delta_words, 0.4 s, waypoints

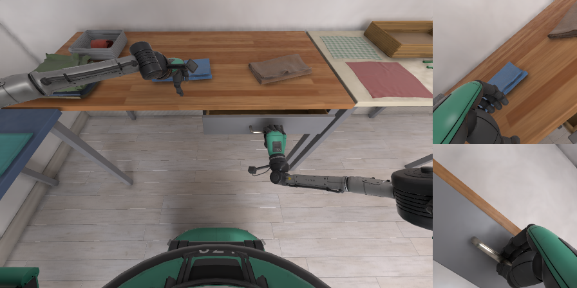R 219 559 430, 1 51 86, -2 -86 51, 0, tips 15 40 123, 19 53 125, 4 52 125, -12 57 121, -27 54 109. L -124 373 504, 7 98 20, -12 21 -97, 54, tips 15 -12 125, 21 -81 125, 4 -81 125, -13 -82 122, -27 -84 109. Base. Head 0 49. Camera 1267, 0 84 55, 100 0 0

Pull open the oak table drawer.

R left 1 up 3 near 29 tipleft 1t504530485i500486494m501492496r501495498l501498499 L up 2 near 1 tipaway 0 open 1t500500500i500499500m500500500r500499500l499501500 B500500500 E499499
